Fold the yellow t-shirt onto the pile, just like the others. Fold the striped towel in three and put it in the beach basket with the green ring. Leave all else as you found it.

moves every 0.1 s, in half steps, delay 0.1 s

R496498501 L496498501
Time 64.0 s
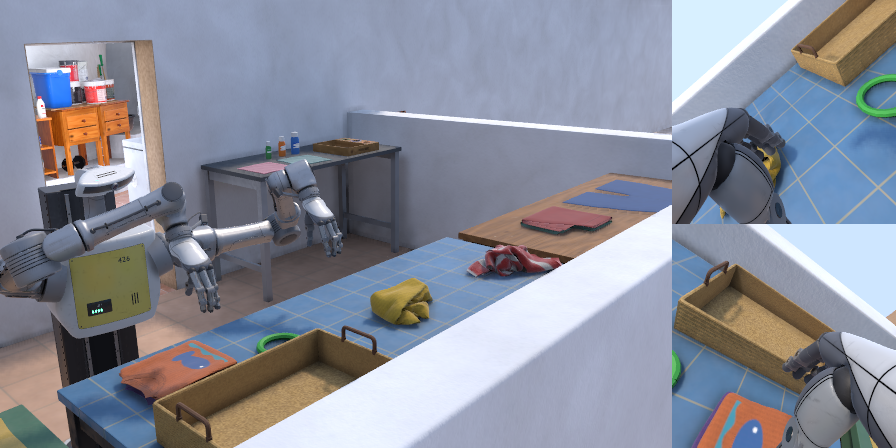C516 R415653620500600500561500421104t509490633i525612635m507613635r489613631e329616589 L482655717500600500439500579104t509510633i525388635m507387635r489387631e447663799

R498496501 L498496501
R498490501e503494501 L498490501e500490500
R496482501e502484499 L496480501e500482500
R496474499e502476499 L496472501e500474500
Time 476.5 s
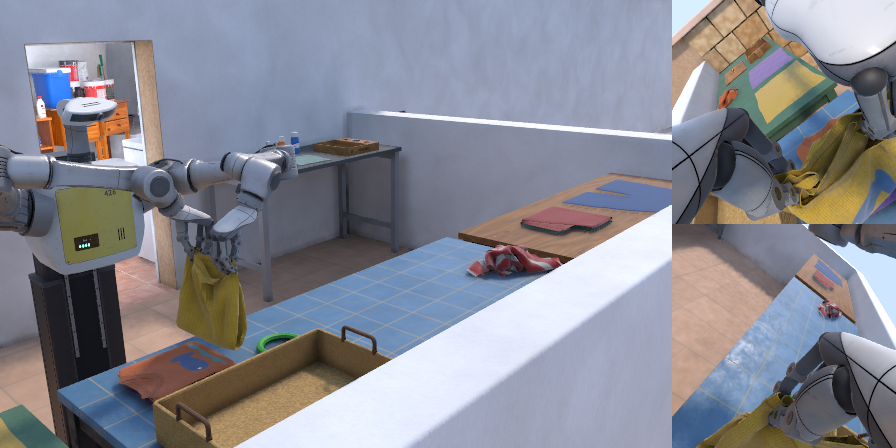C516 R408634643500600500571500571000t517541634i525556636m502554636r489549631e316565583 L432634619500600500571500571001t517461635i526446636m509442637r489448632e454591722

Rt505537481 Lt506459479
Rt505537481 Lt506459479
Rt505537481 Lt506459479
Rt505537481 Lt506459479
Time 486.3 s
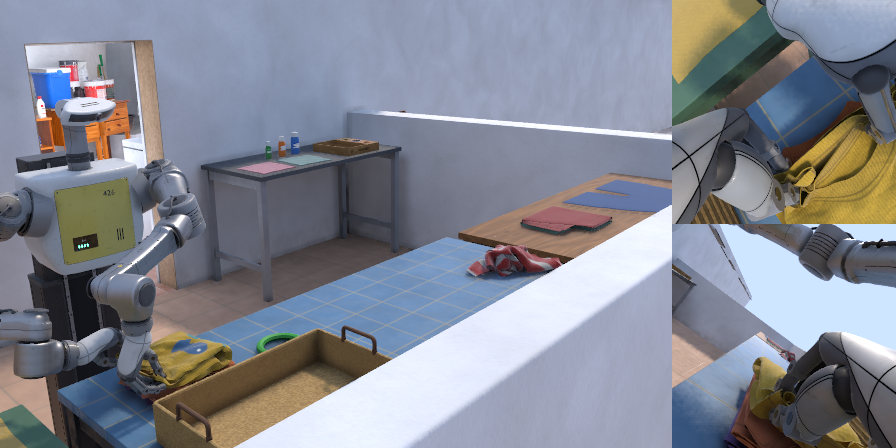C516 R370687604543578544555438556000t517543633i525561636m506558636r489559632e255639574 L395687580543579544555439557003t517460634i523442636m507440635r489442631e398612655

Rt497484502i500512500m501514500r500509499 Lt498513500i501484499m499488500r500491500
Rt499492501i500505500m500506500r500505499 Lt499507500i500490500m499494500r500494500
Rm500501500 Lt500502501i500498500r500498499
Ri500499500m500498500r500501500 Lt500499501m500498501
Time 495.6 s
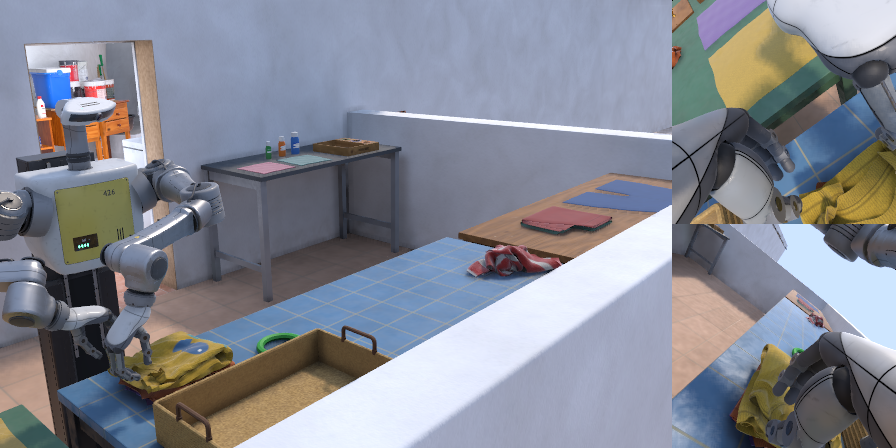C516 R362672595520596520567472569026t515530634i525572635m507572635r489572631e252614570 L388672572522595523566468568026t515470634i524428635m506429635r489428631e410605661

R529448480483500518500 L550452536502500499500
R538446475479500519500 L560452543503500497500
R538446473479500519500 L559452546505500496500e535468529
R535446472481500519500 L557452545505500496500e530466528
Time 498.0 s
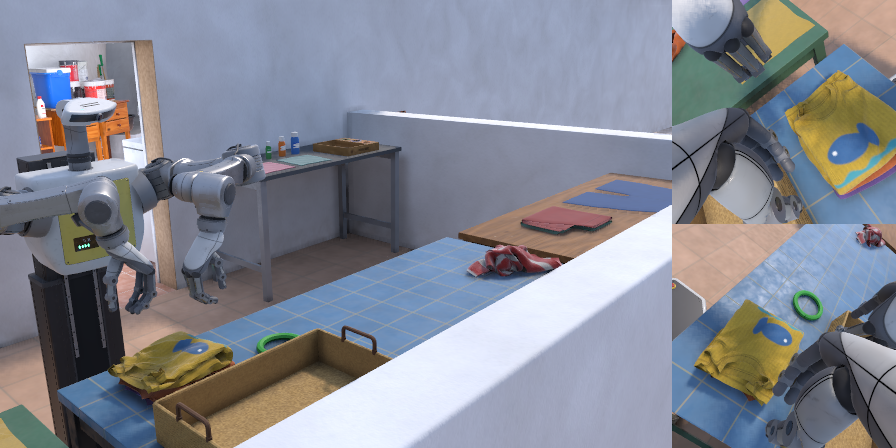C516 R383638574476594476565534568026t515530634i525572635m507572635r489572631e295588569 L427641599529591530564459565026t515470634i524428635m506429635r489428631e435585685

R497556562521500481500 L499550536476500523500
R497556562523500480500 L499552536474500523500e552552569
R497556562522500478500 L497552535474500525500
R496556560522500478500 L497552535476500524500
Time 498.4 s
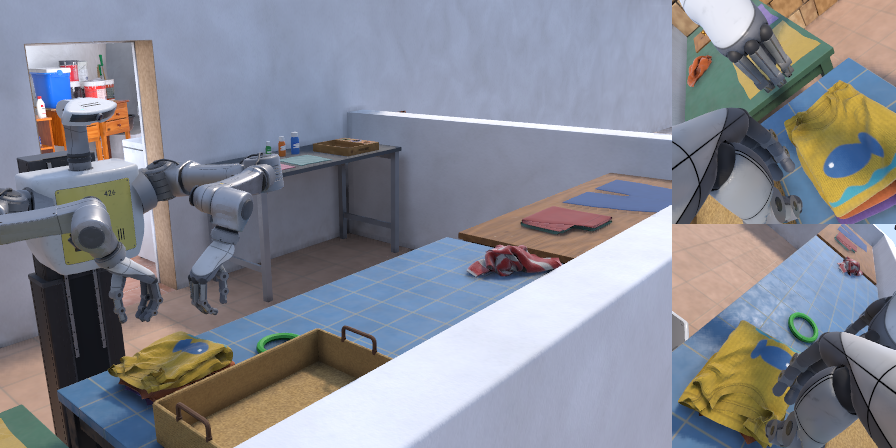C516 R384650587490599491569514571026t515530634i525572635m507572635r489572631e287597567 L426652605513598513568481571026t515470634i524428635m506428635r489428631e446593699

R496556560522500478500 L496552533476500523500
R496558560522500478500e470552497 L496554533476500523500
R496558560522500478500 L496554533476500524500
R496558560522500478500 L498554532476500524500
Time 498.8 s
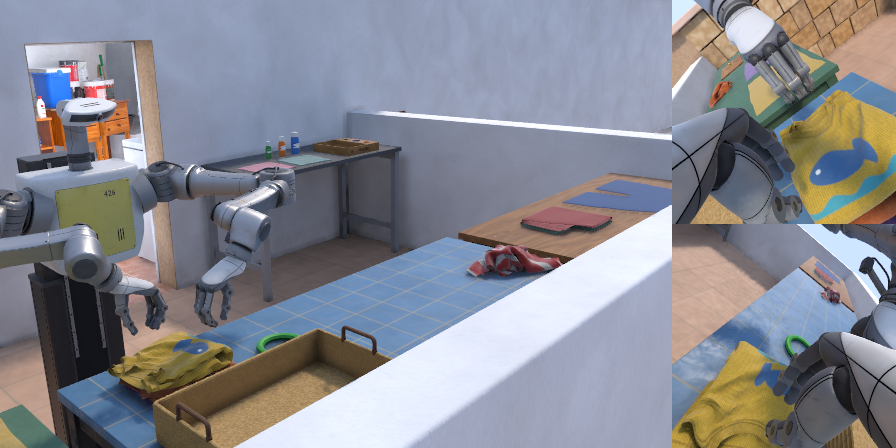C516 R384663600506600506569491572026t515530634i525572635m507572635r489572631e279608566 L424663610496600496570506572026t515470634i524428635m506428635r489428631e453607714

R494558561522500478500 L496554533476498524500
R496558560522500478500 L495554531476500523500e503574556
R496558560523500480500 L496554533476500523500
R496556554521500481500 L495552531480500521500
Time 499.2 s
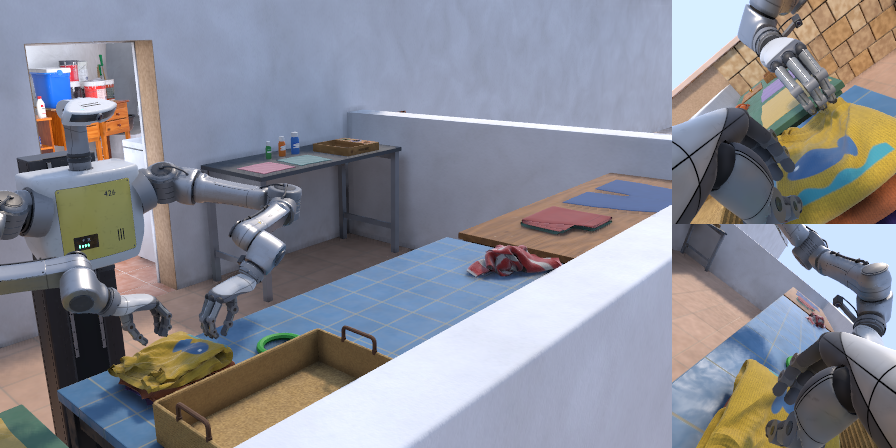C516 R384675613522595522566469569026t515530634i525572635m507572635r489572631e274621567 L423675616479595478566530568026t515470634i524428635m506428635r489428631e456622728

R497534535513500487500 L498532520488500514500
R498510513 L498510507496500506500
hold
hold
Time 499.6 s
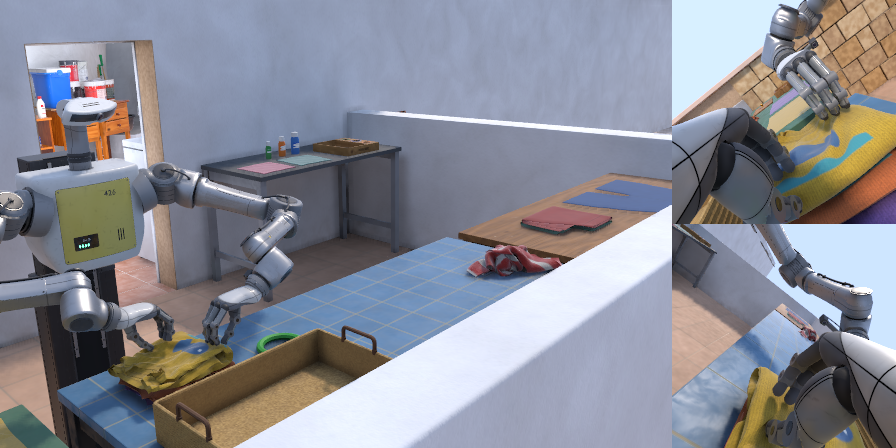C516 R384681619529591529563459566026t515530634i525572635m507572635r489572631e271631569 L423681619471591471563541566026t515470634i524428635m506428635r489428631e455633735

hold
R499498503
L498498501
R496498501 L497498499
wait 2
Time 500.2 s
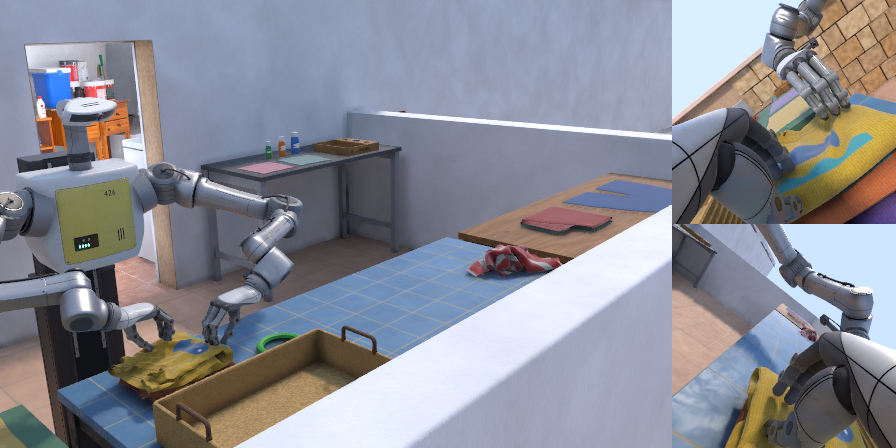C516 R384681619528591529563459566026t515530634i525572635m507572635r489572631e271631569 L422681619471591471563541566026t515470634i524428635m506428635r489428631e455633734

hold
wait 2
Lt501493500i501489501m501494502r500499500
Lt506468495i503462498m501476505r499487502
Lt511444483i504436485m500442499r497455499
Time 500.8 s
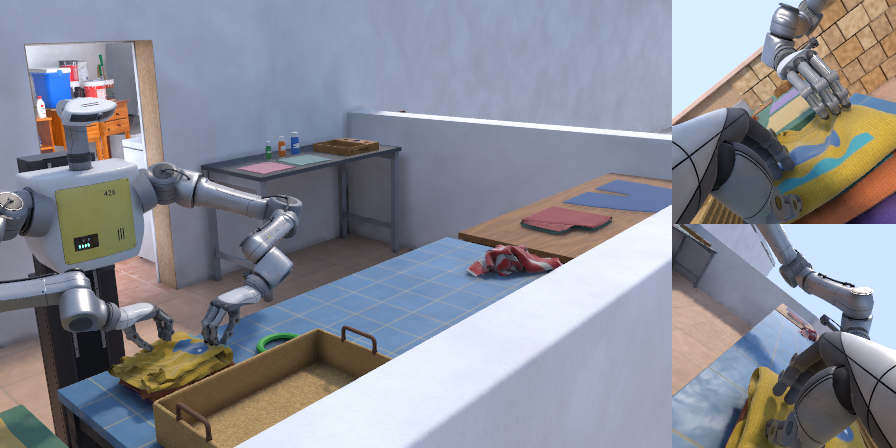C516 R384681619528591529563459566026t515530634i525572635m507572635r489572631e271631569 L422681619471591471563541566027t516466634i525422636m507425636r489427631e455633734

Lt513438471i503437474m498419478r495438489
Li501458474m498435472r493434472
Lt506477480i500479482
Li500491491m499489489
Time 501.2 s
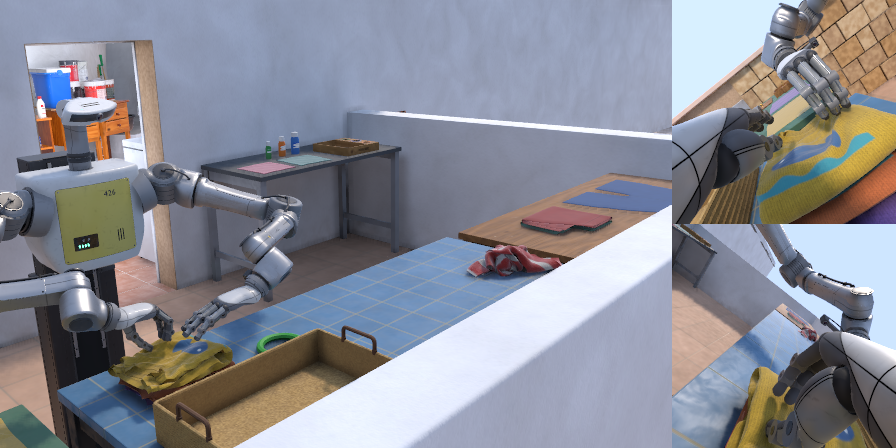C516 R384681619528591529563459566026t515530634i525572635m507572635r489572631e271631569 L422681619471591471563541566040t529402608i529351611m505340617r482354615e455633734

Lt501496495r499495495
Lt500498498
Lr500499499
Rt501503500i500506501m500502500
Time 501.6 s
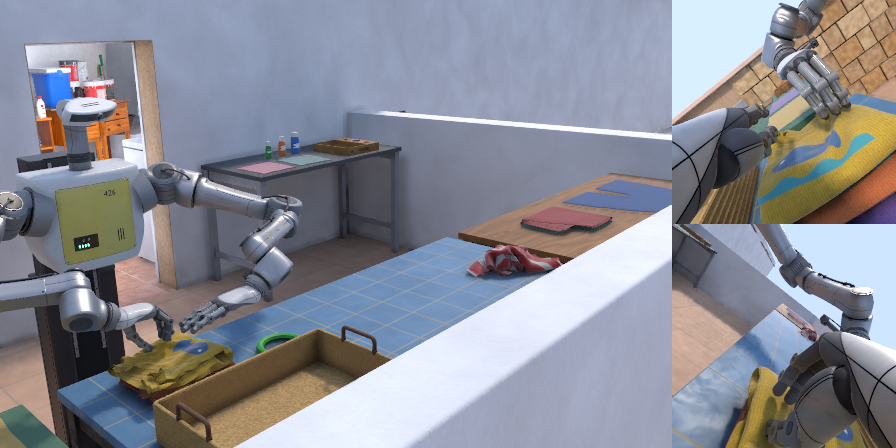C516 R384681619528591529563459566026t515530634i525572635m507572635r489572631e271631569 L422681619471591471563541566040t530396601i529345605m504335611r481344605e455633734

Rt503519499i502529500m500518504r500507502
Rt509546489i503555490m500542504r499523503
Rt513565471i503565476m499573488r496554495
Rt511554471i501547476m498568477r493567480
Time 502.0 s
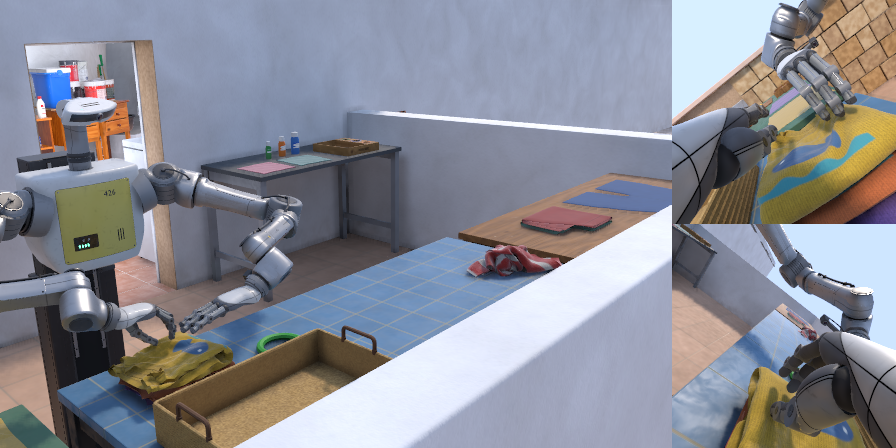C516 R384681619528591529563459566032t520560630i528613632m507602641r488588635e271631569 L422681619471591471563541566039t530395601i529345605m504335611r481343605e455633734

Rt508533475i500524483r493557471
Rt503512489i500510491
Rt501505495i501508493m500510490
Ri501506494
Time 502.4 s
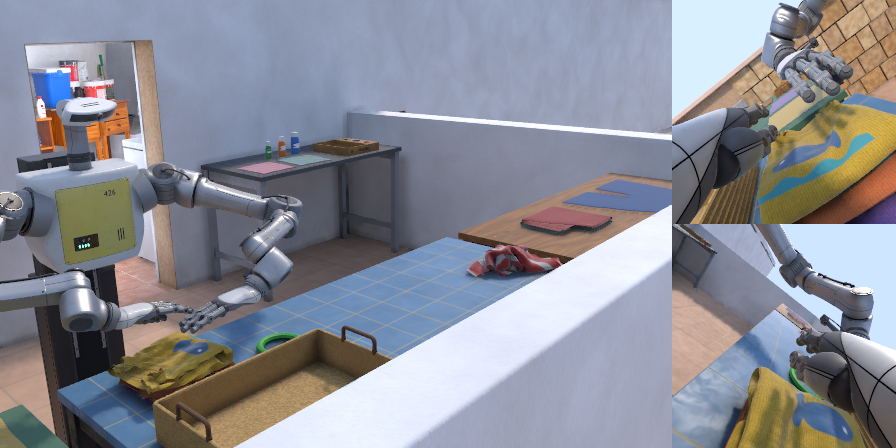C516 R384681619528591529563459566035t530603602i528650609m505659617r481655607e271631569 L422681619471591471563541566039t530395601i529345605m504335611r481343605e455633734

Rr500501499
R500506500497500503500i500502497 L506504511501500497500
R499514496492500507500i500503497 L518514522504500494500
R501518496490500509500i500503497e520486496 L527522531506500494500
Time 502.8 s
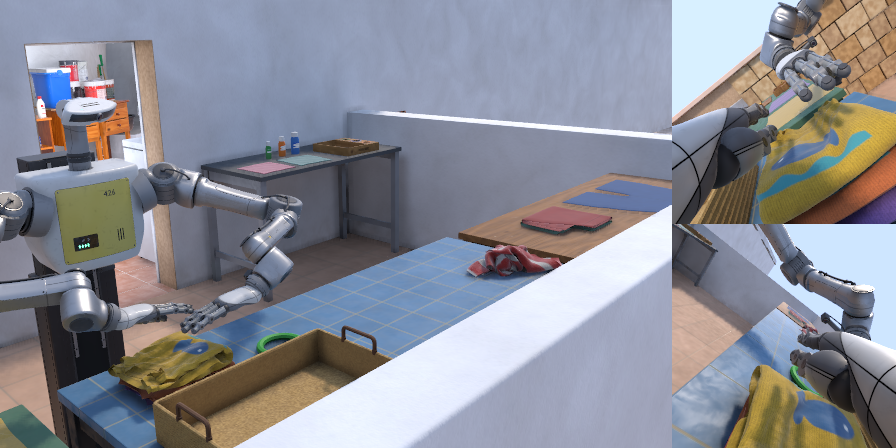C516 R384682618527592528564461566039t530604601i529653607m505665610r481656605e271631569 L423682620473592472564539566039t530395601i529345605m504334611r481343605e455633735

R501518496489500510500i500502498 L529524532508502493500
R501518496489500510500i500501498 L529524532508502491500
R500520494489500510500 L529522531508500491500e503490510
R499520496490500508500i500500499 L518522524506500494500
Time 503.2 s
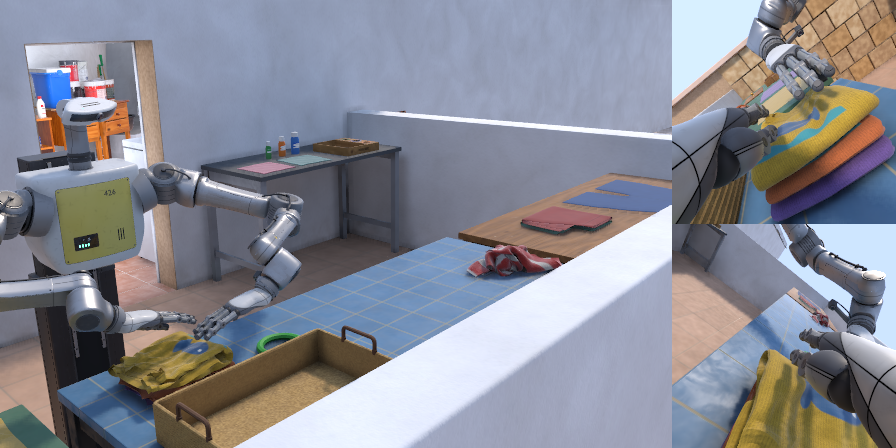C516 R384687617520596520567472569040t530604601i529656604m505665610r481656605e275628568 L430687627478595477566532568039t530395601i529345605m504334611r481343605e455632738

R497522499495500504500i500499501 L508522512
R498524501 L499526504
R498524501 L498524501
R498524501 L498524501
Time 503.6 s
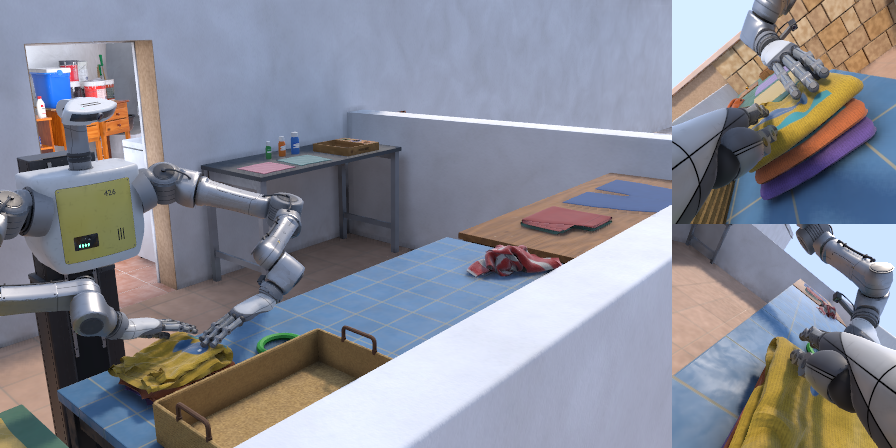C516 R384692616517597517567476570040t530604601i529655604m505665610r481656605e277629568 L432693629479596479567529568039t530395601i529345605m504334611r481343605e455633740

R499524503 L498524501
R499526503 L498524501
R499526503 L498524501
R498518501 L498518501
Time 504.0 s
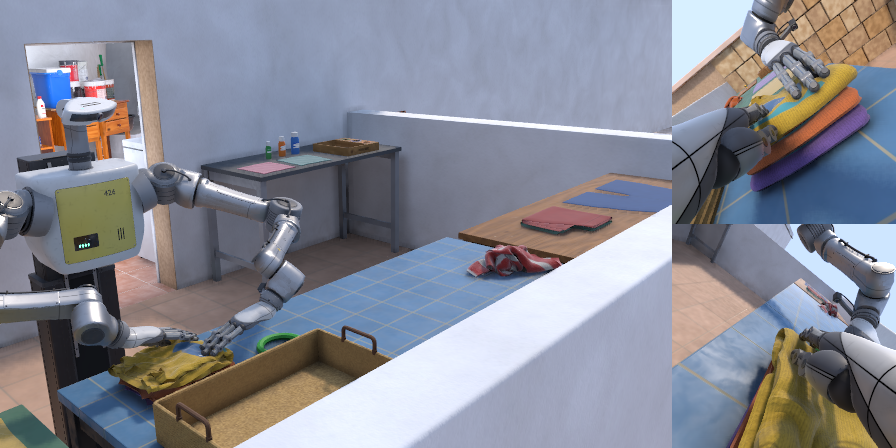C516 R384698616517597518567476570039t531605601i529655604m505665610r481656605e277633569 L432698629479596479567530568040t530395601i529345605m504334610r481343605e454636739

hold
L499502503t500500501
R499502503t499497503 Li501501501
Rt499497504 Lm501502501
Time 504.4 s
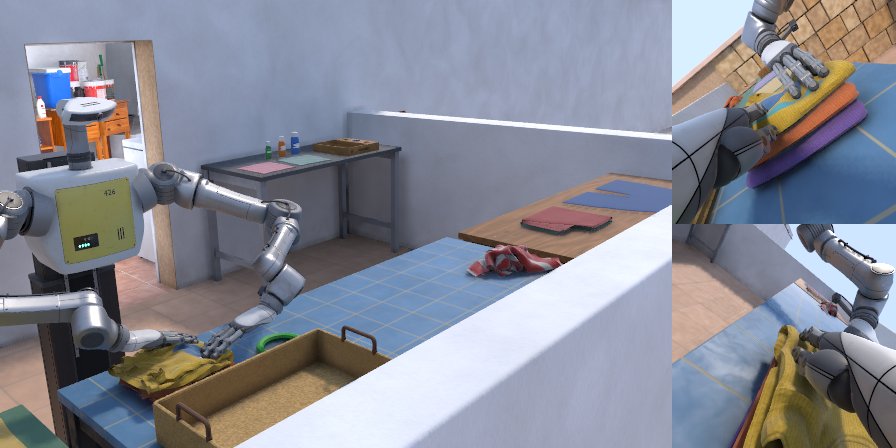C516 R384699616517597518567475570037t531607598i529655604m505666610r481656605e277634569 L432700629479595478567530568040t531395601i528344604m504333609r481343605e454638739

Rt499496505
Rt499496505 Lt500501501m501502502
Rt499495505m499500501
Rt499495506
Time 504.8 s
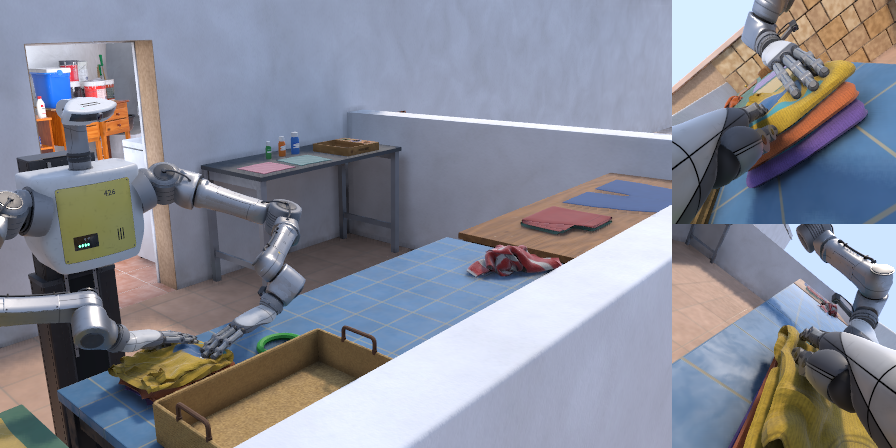C516 R384699616518597518567475570038t531606599i529655604m505666610r481656605e277634569 L432700629479595478567530568040t530395601i529344604m505334609r481343605e454638739

Li501502502m500502502
Rt499495506m500500499 Lm500502502
Rm500501498 Lm500502502
R499500503t498494506 L499498503
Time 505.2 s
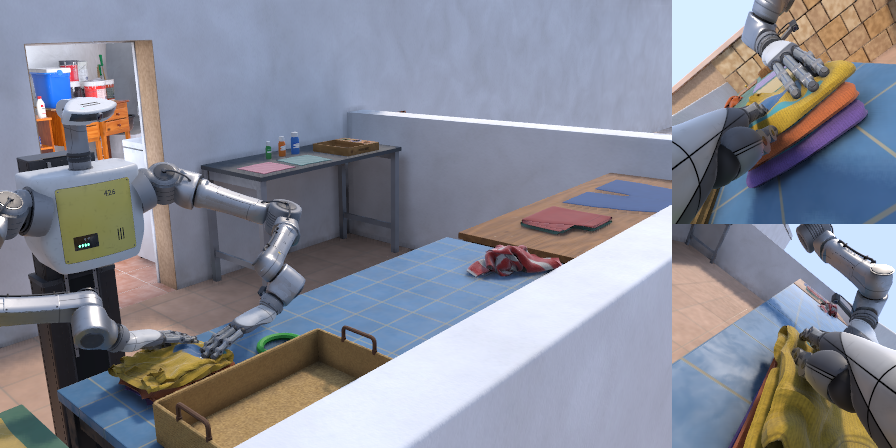C516 R384699616518597518567475570038t531606600i529655604m504665611r481656605e277634569 L432700629479595478567530568040t530396601i529345604m505334610r481343605e454638739

R499484503m500501497 L499484503
R498466501t498494507 L499466503501500497500m500501502e508474498
R498454501t499496505m501503496 L499454503
R498448501498502501500t500500501m501503496e504466492 L499448503501500497500i500499500m500499500
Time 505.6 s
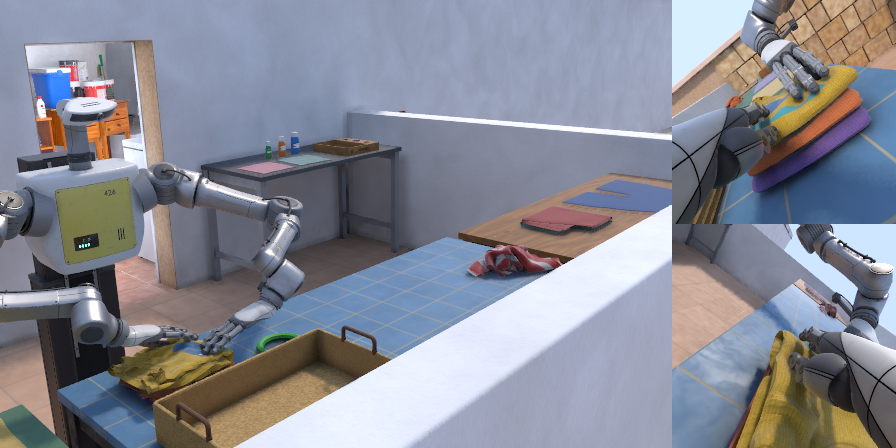C516 R384695616517597518567475570043t529600606i529655604m504664613r481656605e277632569 L432695629480596479567529568039t530396601i530346605m505335611r481343605e454636739

R499438503t501504496e504460492 L500438500i499499499m500499499
R499424503t501505495 L500424500
R499418503 L498418501m500498497
R499422503m500503497 L497422503i500501500m500498498
